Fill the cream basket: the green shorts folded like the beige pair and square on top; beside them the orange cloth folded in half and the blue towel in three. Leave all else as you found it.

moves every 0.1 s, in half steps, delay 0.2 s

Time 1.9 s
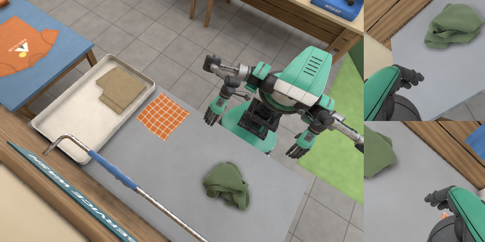C566 R564755375500600500443501418096t515488623i521606624m504606625r487607622l472604602e563755464 L667762336500600500556500583096t515512623i521394624m504394625r487393622l472396602e758743330

hold
R501494502 L501494502
R503482503e500492497 L503484503e493498495
R503466503498500501500e503480497 L503470503498500501500e491492492
R504456505e507464502 L503456503e493476498
R504448505498500501500e508456503 L504448505e494466502
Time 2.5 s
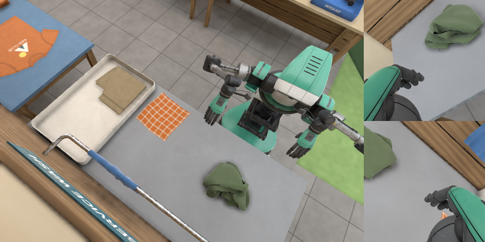C566 R564753375500600500443500418096t515488623i521606624m504606625r487607622l472604602e563755463 L667760336500600500556500583096t515512623i521394624m504394625r487393622l472396602e758743330

R503444503e509454498 L503444503e490466501
R500446500e510452499 L500446500e493462504
R499452498e510450502 L499452498e498460507
R500456500e510454505 L500456500498500501500e499462508
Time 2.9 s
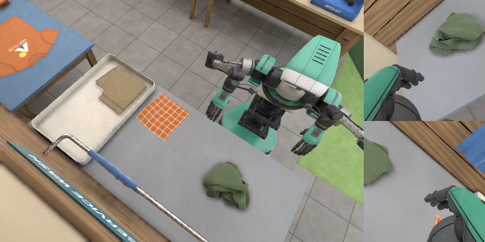C566 R564741376500600499444499417096t515488623i521606624m504606625r487607622l472604602e565746463 L668748337500600500556501583096t515512623i521394624m504394625r487393622l472396602e756737330

R500456500e510454505 L500456500e499462508
R500456500e511452506 L500456500e501460510
R500456500e511450506 L500454500e499460508
R500456500e510450505 L500456500e499460511
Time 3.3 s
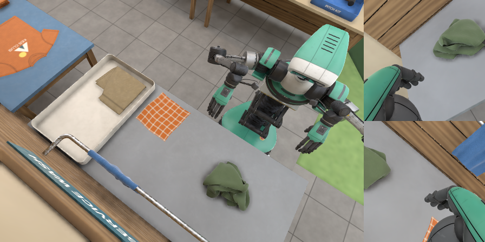C566 R564731376500600499443499417096t515488623i521606624m504606625r487607622l472604602e567735463 L667739336499600499556501583096t515512623i521394624m504394625r487393622l472396602e756728331

R499458498e510454505 L502458499e499462508
R499462498e508458503 L500462497e497468508
R500460497e508458503 L499460498502500499500e495466507
R500460497e508456503 L499460498e495466507
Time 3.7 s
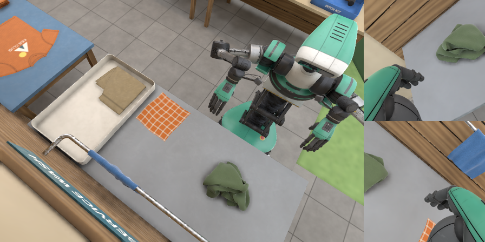C566 R564722376500600500443499418096t515488623i521606624m504606625r487607622l472604602e569725464 L668730336499600499556501583096t515512623i521394624m504394625r487393622l472396602e756720333

R500464500e507460502 L500462500e497468508
R500464500e508462501 L500464500e494474505
R499466498502500499500e508460503 L499466498e494476505
R499476498e507464505 L499474498e497480505
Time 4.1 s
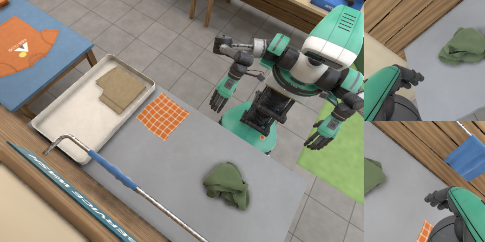C566 R564714376500600500443499418096t515488623i521606624m504606625r487607622l472604602e571716465 L667722336500600500556500583096t515512623i521394624m504394625r487393622l472396602e755713335

R499490498e504480502 L500488497e494496502
L499498498502500499500e490510498
hold
R499498498
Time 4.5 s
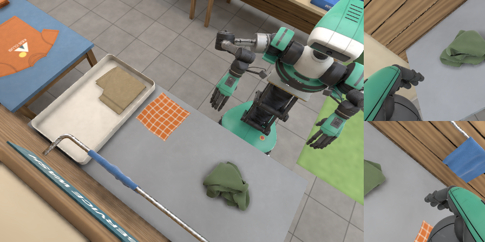C566 R564710376500600501444501417096t515488623i521606624m504606625r487607622l472604602e572709465 L667718336500600500556500583096t515512623i521394624m504394625r487393622l472396602e754711335

R500496500
hold
B501500500
B506500500
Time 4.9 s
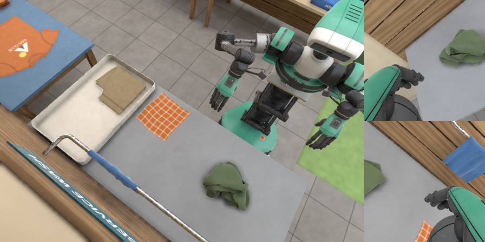C566 R563711375500600500443501417096t515488623i521606624m504606625r487607622l472604602e572710465 L667718336500600501556499583096t515512623i521394624m504394625r487393622l472396602e753711335

B513500500
B521500500
L496502493 B527500500
B532500500
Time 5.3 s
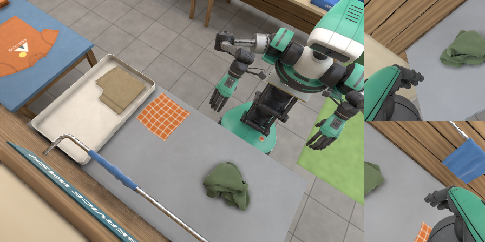C566 R561710372500600500443500417096t515488623i521606624m504606625r487607622l472604602e569710461 L665717333500600500556500583096t515512623i521394624m504394625r487393622l472396602e750711331

B535500500
B537500500
B538500500
B537500500
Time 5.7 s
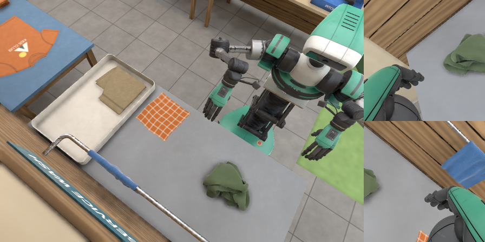C566 R553710359500600500443500417096t515488623i521606624m504606625r487607622l472604602e561710449 L656718320500600501556499583096t515512623i521394624m504394625r487393622l472396602e742711319

B535500500
B530500500
B525500500
B519500500
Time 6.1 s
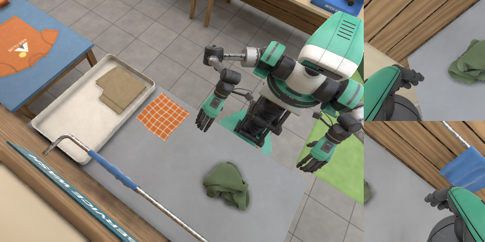C566 R545711348500600501444501417096t515488623i521606624m504606625r487607622l472604602e555710440 L649718308500600501556499583096t515512623i521394624m504394625r487393622l472396602e736711310

B512500500
hold
hold
hold
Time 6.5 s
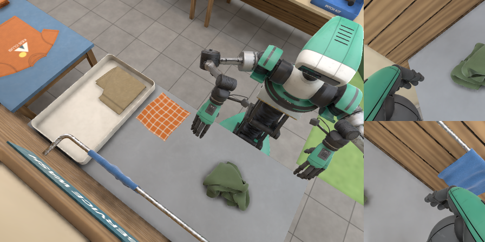C566 R541711342500600501444501417096t515488623i521606624m504606625r487607622l472604602e550709432 L644718302501600501556499583096t515512623i521394624m504394625r487393622l472396602e731711303

hold
hold
hold
R500504494t500503501i500498501m500499500r500498500l500499501
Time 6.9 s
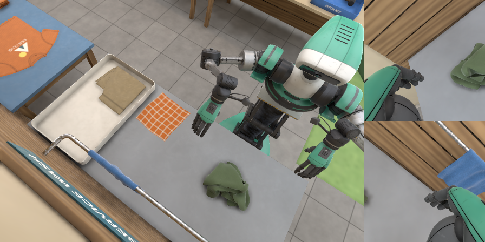C566 R542710343500600500444500417096t515488623i521606624m504606625r487607622l472604602e550709433 L645717303500600501556499583096t515512623i521394624m504394625r487393622l472396602e731711303

R504508489t500509502i500495501m500497500r500496500l500498501
R506518479498500501500t500501500i500499500m500499500r500497500l500498501
R508526469497500503500t500509502i500495501m500495500r500497500l500498501
R510536457496500501500t500499500i500499500m500498500l500501500
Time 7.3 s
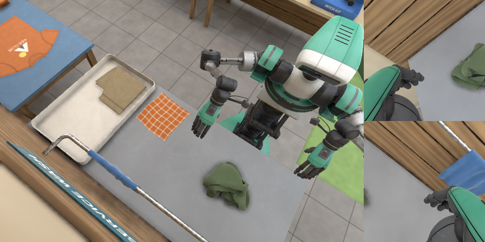C566 R542712341500600500444500417094t515494625i521602625m504604625r488603622l472603603e550710432 L645718303500600501556499583096t515512623i521394624m504394625r487393622l472396602e731711303

R510544448496500501500t500503501i500497501m500499500r500497500l500497502
R512550441495500504500t500509501i500495501m500499500
R516554436495500504500t500502499i500497500m500495500r500496500l500498501
R516558430494500502500l500498501
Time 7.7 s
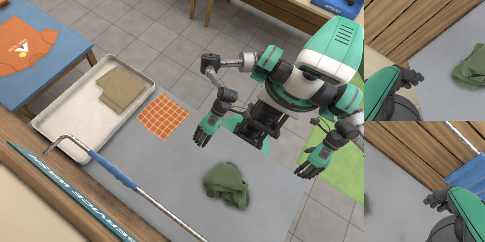C566 R544721330498600498443497418087t515498626i521598626m504602625r488600622l472600605e551713426 L645718303500600501556499583096t515512623i521394624m504394625r487393622l472396602e731711303

R516562427493498504500t500502500i500498500r500496500l500497501
R516562425493498504500t500500499i500500499m500498500r500498500
R516562425493500504500t500506500i500498500r500497500l500498501
R518564426494500505500t500516500i500493501m500495500
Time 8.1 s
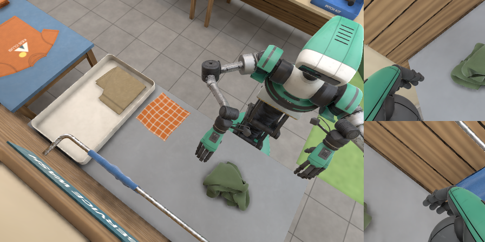C566 R547734314496600494444492417081t515501625i521595626m504597625r488596622l473594607e553718417 L645718303500600501556499583096t515512623i521394624m504394625r487393622l472396602e731711303

R516562427494500505500t500501500i500496500r500496500l499500500
R516558430493500504500t500503500i500497500m500498500l500499500
R516556433494500502500t500495499i500502499m500498500l500498501
R513552438494500502500t500499500m500499500r500498500
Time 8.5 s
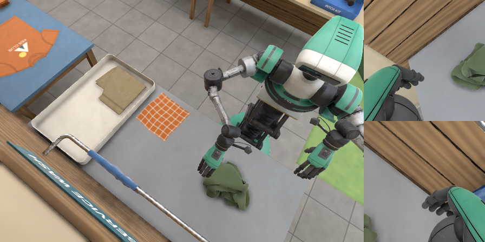C566 R549746301493599491444489418069t515508625i521590626m504593625r488592622l472593608e556721409 L645718303500600501556499583096t515512623i521394624m504394625r487393622l472396602e731711303

R512546444495500504500t500505500i500498500m500497500r500496500l500497501
R510538454495500504500t500501500i500498500r500498500
R507530462t500503500i500497500m500499500r500496500l500497501
R504522475496500501500t500513499i500492500m500496500
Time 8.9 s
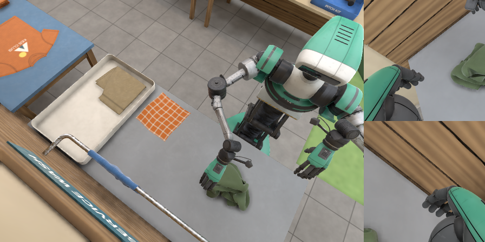C566 R552756288491599488445485418067t515509625i521590625m504591625r488589622l472590609e561725399 L645718303500600501556499583096t515512623i521394624m504394625r487393622l472396602e731711303

R504514483t500499500i500496500m500496500
Rt500506500i500495500m500496500
Rt500493500i500501500
hold
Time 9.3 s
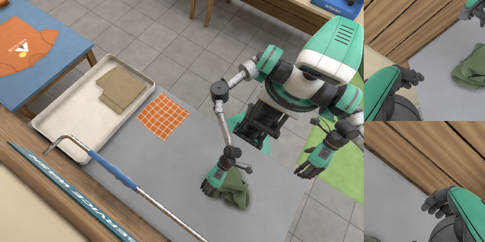C566 R553761282491599486445483418057t515513625i521584625m504586625r488586622l472588610e564727394 L645718303500600501556499583096t515512623i521394624m504394625r487393622l472396602e731711303

hold
hold
hold
R502504499t500501500i500499500m500499500r500499500l500499500
R500510497i500498500m500498500r500498500
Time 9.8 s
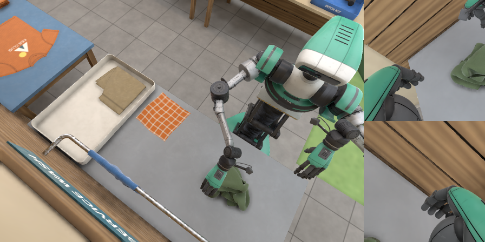C566 R553761283491599486445483418062t515509624i521585625m504585625r488586622l472588610e564727394 L645718303500600501556499583096t515512623i521394624m504394625r487393622l472396602e731711303

R503520495503500500500t500505500m500499500l500498500
R503528492504500499500t500502500i500498500m500498500r500498500l500499500
R506536489505500496500t500504500i500498500l500498500
R505542490505500496500t500508500i500495500m500497500r500498500l500498500
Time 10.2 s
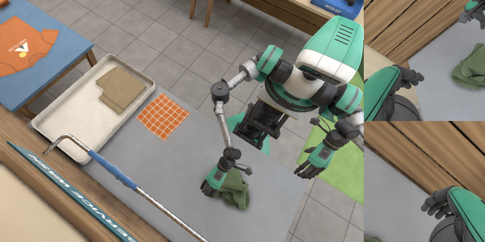C566 R553765281491599487445484418057t515512624i521583625m504584625r488584622l472586610e566728393 L645718303500600501556499583096t515512623i521394624m504394625r487393622l472396602e731711303

R506548489505500496500t500502500i500499500m500499500
R506552489506500498500t500506500i500496500m500497500r500498500l500498499
R508552488506500498500t500497500i501500500m500498500
R506552489505500496500t500498500i500499500m500498500r500497500
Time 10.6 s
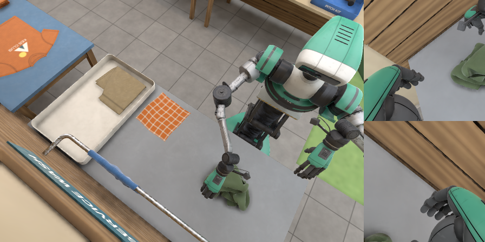C566 R555775279494599491444489418049t515517624i521580625m504581625r488582622l472583609e569731389 L645718303500600501556499583096t515512623i521394624m504394625r487393622l472396602e731711303

R505550490505500496500l500499500
R503548492503500497500t500501500i500499500m500498500r500498500l500498500
R503542495503502500500t500504500i500498500m500499500
R505538496503502500500t500500499i500499500r500499500l500498500
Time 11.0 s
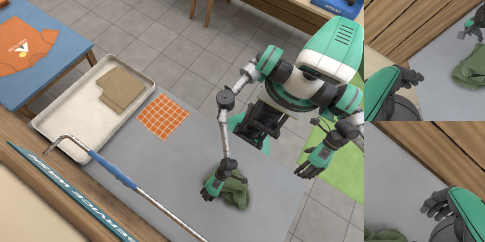C566 R556784277496600494444493417049t515515624i521579626m504579625r488579622l472582609e573733386 L645718303500600501556499583096t515512623i521394624m504394625r487393622l472396602e731711303

R503532497502500499500t500499500m500499500l500500501
R500530500
R500528500
R500528500500500500500
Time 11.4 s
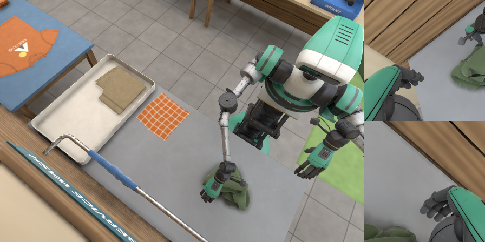C566 R556792277497600496444495417047t515516624i521578626m504578625r488578622l472581609e576735383 L645718303500600501556499583096t515512623i521394624m504394625r487393622l472396602e731711303

R501528502502500499500t500501500
R501528502l500500499
R501526502
R501524502
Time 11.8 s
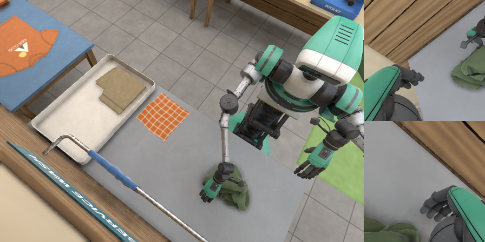C566 R556798277498600497444496417047t515515624i521578626m504578625r488578622l472581610e578738383 L645717303500600501556499583096t515512623i521394624m504394625r487393622l472396602e731711303

R500520500
R502518499t500501500
R500514500
R500512500
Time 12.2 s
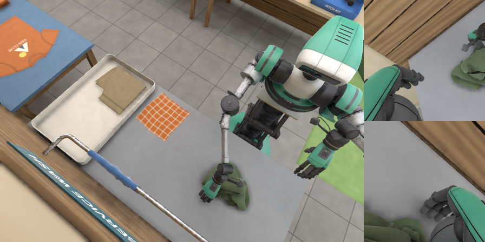C566 R557802277498600497444496417047t515515624i521578626m504578625r488578622l472581609e580739382 L645717303500600501556499583096t515512623i521394624m504394625r487393622l472396602e731711303

R498512501
Rt501501500
Rt502501500
hold
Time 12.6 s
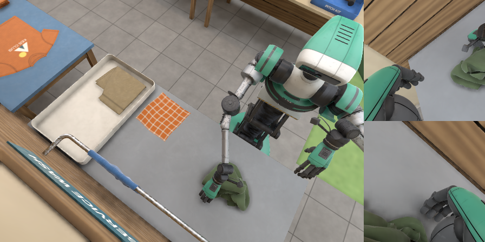C566 R557803277498600497444496417047t514516624i521578626m504578625r488578622l472581609e581739382 L645717303500600501556499583096t515512623i521394624m504394625r487393622l472396602e731711303

Rt501503501i500498500m500498500r500498500l500498500
Rt501504500i500497500r500494500l500493500
Rt501502500i500498500r500498500l500498500
Rt501505500i500497500m500498500r500496500l500496500
R499508498t501502500i500498500r499500500l501500500
Rt501503500i500498500r500496500l500496500
R499506498t501510499i500495499m500497499r500495500l500495500
R498506501500500500500t501504500i500498500m500497500r500499500l500499500
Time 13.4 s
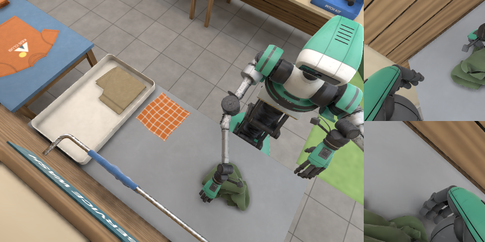C566 R557803277498600497444496417042t514518624i521574626m504574625r488573622l472575609e581739382 L645717303500600501556499583096t515512623i521394624m504394625r487393622l472396602e731711303

R498504501t501508499i500495499m500497499r500497500l500497500
Rt500500501i500501500m500499500r500502500l500502500
Rt500505500i500497500m500499500r500497500l500498500
Rt501512498i500494499m500497500r500496500l500496500
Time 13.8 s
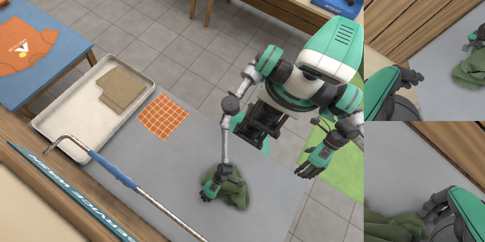C566 R557803277498600497444497417032t515523623i521569625m504571625r488569622l472571609e581739382 L645717303500600501556499583096t515512623i521394624m504394625r487393622l472396602e731711303

Rt500501500i500501500m499500500r500498500l500498500
Rt501508499i500497500m500498500r500497500l500497500
Rt501517495i500492498m500495499r500497500l500497500
Rt503527490i499485496m500492498
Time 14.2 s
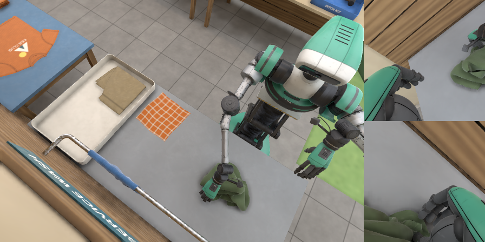C566 R557803277498600497444497417025t515529623i521567625m504570625r488567622l472569609e581739382 L645717303500600501556499583096t515512623i521394624m504394625r487393622l472396602e731711303

Rt503526489i499485495m500491497r500497500l501497500
Rt502513495i500491498m500494499r500497500l501497500
Rm500496499r500496500l500496500
Rt502509497m500497500r500496500l500496500
